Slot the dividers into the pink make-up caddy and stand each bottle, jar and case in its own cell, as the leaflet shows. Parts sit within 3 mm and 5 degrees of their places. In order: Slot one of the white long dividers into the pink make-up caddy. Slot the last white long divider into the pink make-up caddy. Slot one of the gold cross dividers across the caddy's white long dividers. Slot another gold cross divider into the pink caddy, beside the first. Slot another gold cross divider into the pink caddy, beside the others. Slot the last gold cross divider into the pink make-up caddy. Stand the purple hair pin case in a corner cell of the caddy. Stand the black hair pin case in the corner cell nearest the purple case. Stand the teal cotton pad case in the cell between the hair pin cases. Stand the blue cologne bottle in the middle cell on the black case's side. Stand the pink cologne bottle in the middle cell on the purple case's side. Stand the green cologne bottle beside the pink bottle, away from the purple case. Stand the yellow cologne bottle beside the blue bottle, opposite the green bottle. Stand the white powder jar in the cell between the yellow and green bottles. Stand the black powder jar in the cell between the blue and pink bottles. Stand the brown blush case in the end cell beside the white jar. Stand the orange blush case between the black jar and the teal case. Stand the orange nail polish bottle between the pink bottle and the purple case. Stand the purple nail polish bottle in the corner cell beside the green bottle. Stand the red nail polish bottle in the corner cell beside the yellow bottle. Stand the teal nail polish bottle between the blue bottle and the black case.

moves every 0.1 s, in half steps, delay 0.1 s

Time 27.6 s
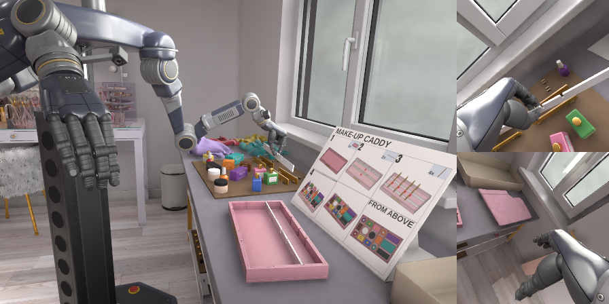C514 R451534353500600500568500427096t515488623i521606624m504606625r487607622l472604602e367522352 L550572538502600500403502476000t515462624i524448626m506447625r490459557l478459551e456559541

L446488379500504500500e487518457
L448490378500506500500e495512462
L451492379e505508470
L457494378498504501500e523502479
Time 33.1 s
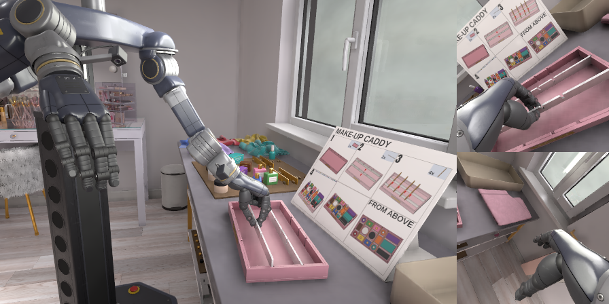C514 R450534352500600500568500427096t515488623i521606624m504606625r487607622l472604602e367522352 L520590424511599497402511484000t515462624i523448626m506447625r490458556l478458551e480556498

L501504502
L499508503
L499512503501500502500t503489497i498508497r500499499
L499512503e506496499
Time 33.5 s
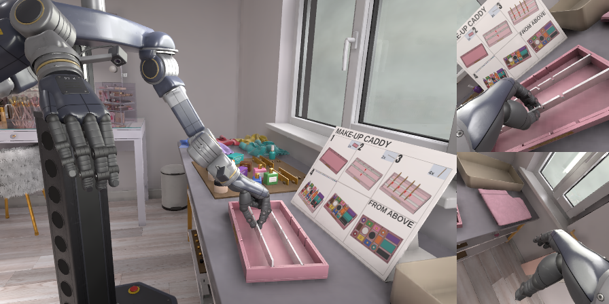C514 R450534352500600500568500427096t515488623i521606624m504606625r487607622l472604602e367522352 L520592424511599498402510484000t515462624i523448626m506447625r490458556l478458551e480556498

L499512503
L499510503
L501506502
hold
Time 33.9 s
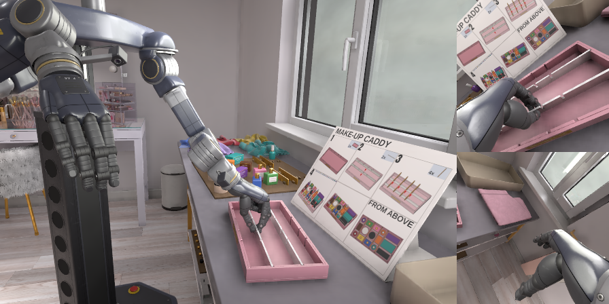C514 R450534353500600500568500427096t515488623i521606624m504606625r487607622l472604602e367522352 L520594424510599498402510484000t515462624i523449626m506447625r490457555l478458551e480556499

hold
hold
Lt501494499i499504499m500503499
Lt501500500i500499500m500501500
Lt500501500i500499500m500498500
